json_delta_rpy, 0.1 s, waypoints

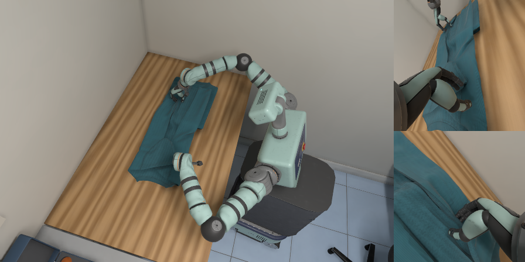R 693 -111 865, -24 -3 -97, 96 11 -24, 23, tips 13 21 104, 18 57 105, 4 57 105. L 509 258 867, -7 7 -99, -70 70 10, 35, tips 12 -16 104, 18 -63 105, 3 -63 105. Base. Camera 250 791 2061, 18 -52 -83, -91 -40 5

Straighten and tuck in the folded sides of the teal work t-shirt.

{"right": {"position": {"x": -5.3, "y": -1.2, "z": 0.6}, "rotation": {"roll": 0.0, "pitch": 0.2, "yaw": 0.0}, "index": {"index_x": 0.0, "index_y": 0.2, "index_z": 0.0}, "middle": {"middle_x": 0.0, "middle_y": 0.1, "middle_z": 0.0}}, "left": {"position": {"x": -0.2, "y": -0.6, "z": -0.1}, "rotation": {"roll": -0.2, "pitch": -0.3, "yaw": 0.0}, "grip": 0.42, "thumb": {"thumb_x": 0.1, "thumb_y": 0.3, "thumb_z": 0.0}, "index": {"index_x": 0.0, "index_y": -0.1, "index_z": 0.0}, "middle": {"middle_x": 0.0, "middle_y": -0.3, "middle_z": 0.0}}}
